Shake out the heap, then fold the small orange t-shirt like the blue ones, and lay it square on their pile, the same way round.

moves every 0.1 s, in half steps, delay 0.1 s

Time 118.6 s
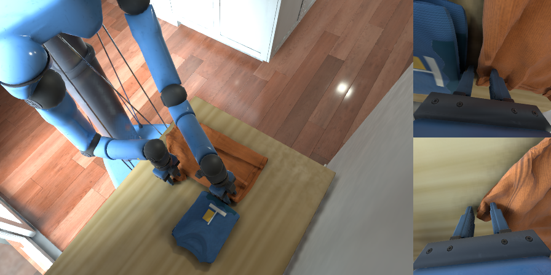C562 R450783353515598491555500584034e371755379 L506783333528594481555500583033e454729416

R503498506500500500490 L503500506500500500478
R503498504500500500490 L503500504
R503500504500500500492 L503500504500500500490
R503500504 L503500504500500500495
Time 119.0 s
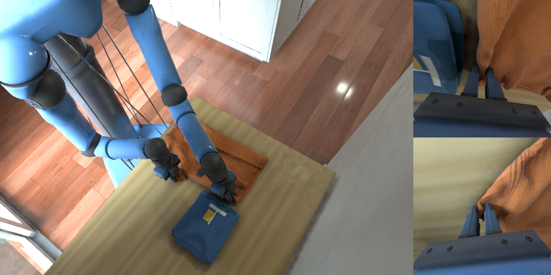C562 R451783354515598490555500584016e371755379 L507783334528594481555500583011e454730417

R503500504500500500495 L503500504500500500494
R503500506 L503500504500500500494
R503500506 L503500504500500500493
L500500502500500500495
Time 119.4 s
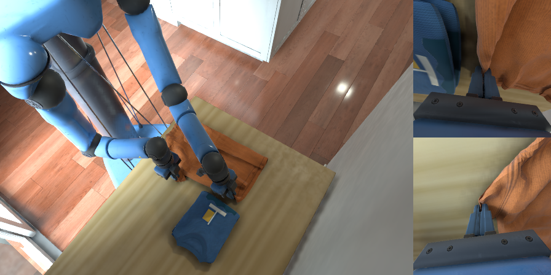C562 R451783355515598490555500584003e371755379 L507783335528594481555500583003e454731417

hold
hold
hold
hold
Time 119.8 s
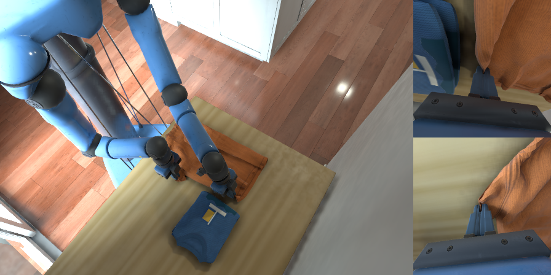C562 R452783355515598490555500584003e371755379 L507783335528594481555500583002e454731418

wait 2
R500490500499500496500 L500496500
R500480502498500490500 L502492500
R500472502500502486500 L502486500498500502500
R500468502500502484500 L500484502496498503500
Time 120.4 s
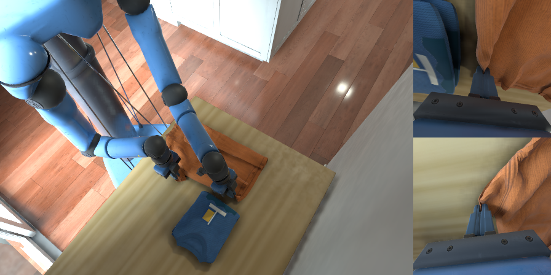C562 R452781355518598490555499584003e370755380 L507783335528594481555500583002e454731417

R500468500498500486500 L500484502
R498468502496500488500 L502486502496500503500
R503468506496500488500 L502486502494500503500
R508470511495500491500 L503488506494500503500
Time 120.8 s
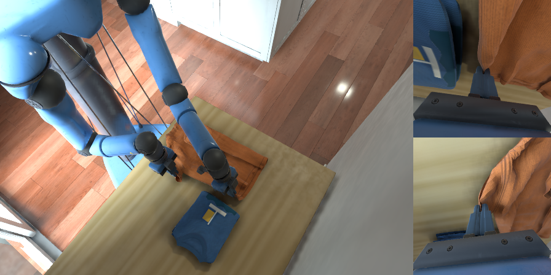C562 R451774355528595489555494583003e367755381 L508779335527594479555503584002e455731418

R511470519495502493500 L503486508493500505500
R514470524495502493500 L505486509489500508500
R516474526497500494500 L507490509487500508500
R516480528499500496500 L507492509487500508500
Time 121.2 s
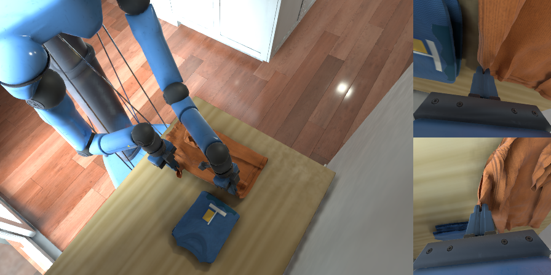C562 R454767359534593484555494583003e367755380 L508776337523593473554511583002e455733421

R517486530500500498500 L508494511487500510500
R517490530 L508494513487500510500
R519490531 L508496513485500510500
R522492535 L510496515484500513500
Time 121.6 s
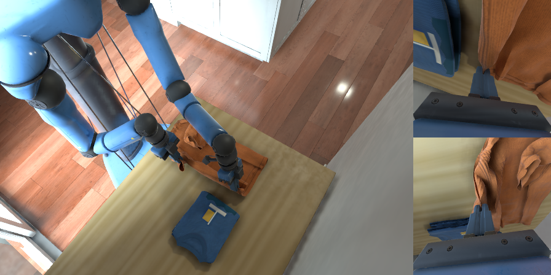C562 R457763366536592484555493583003e371755379 L510775339517592464553523582002e457736426

R522494535 L510496515486502512500
R521498533 L511498517486502512500
R522502535 L511500517486502512500
R522506535502500502500 L508502515487502510500
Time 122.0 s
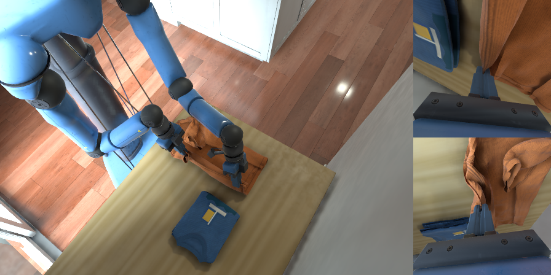C562 R462762373536592484555493583003e376755379 L512774343508588453551536578002e459738431

R521510533 L508506515487502510500
R521516533503498504500 L510508515487502510500
R519518533505498505500 L510506515489502510500
R519520531505500505500 L510506513489500508500
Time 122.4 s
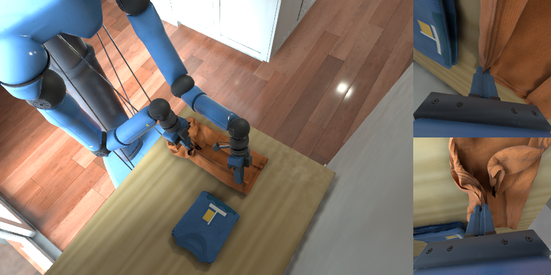C562 R467765381534593485555494583003e381755380 L515775346500583445549548573002e460740436

R516524528505500503500 L508508513489500508500
R516526526505498503500 L506510511491500507500
R514528524503498506500 L506510511491500505500
R514530522503500506500 L505510509491500505500
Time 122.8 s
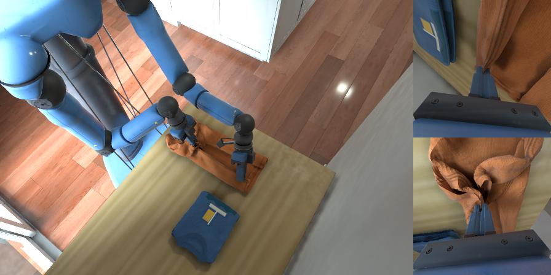C562 R471770387530594488555493583003e385754381 L517777349496579439546556569002e461741439

R511526519505500505500 L505510507493500505500
R506520513 L505508505
R503510508 L503504504498500500500
hold
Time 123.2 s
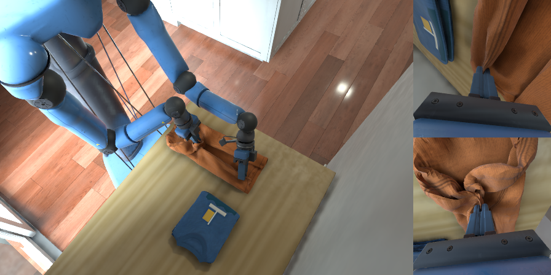C562 R473776391527596490555493583003e387754382 L518779351493575435544561566002e462742441

hold
hold
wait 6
L498502500500502502500
L498504500
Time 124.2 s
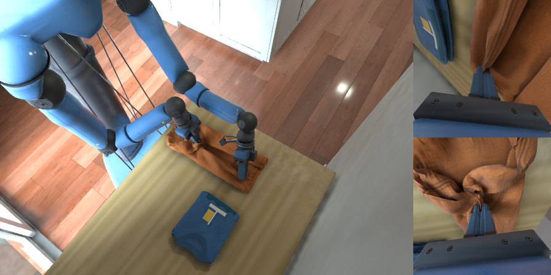C562 R473776392527596490555493583003e387754382 L518780351493575434544561565002e462742442

L500504500
L500504500498500500500
hold
hold
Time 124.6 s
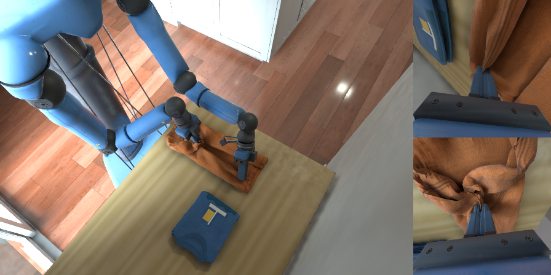C562 R473776392527596490555493583003e387754382 L518781351492575434544562565002e462742442

hold
hold
L500500500500500500519
hold
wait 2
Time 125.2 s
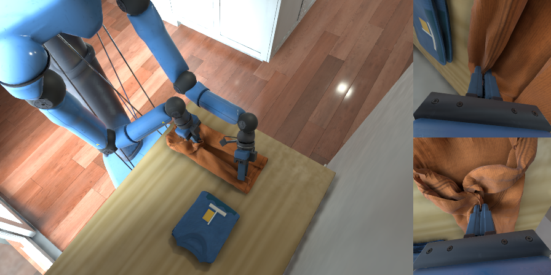C562 R473776392527596490555493583003e387754382 L518781351492575434544562565015e462742442

hold
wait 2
L501494508502502500500
R500500500500500502500 L502488514504502499504
R500502500 L504482515504500497500
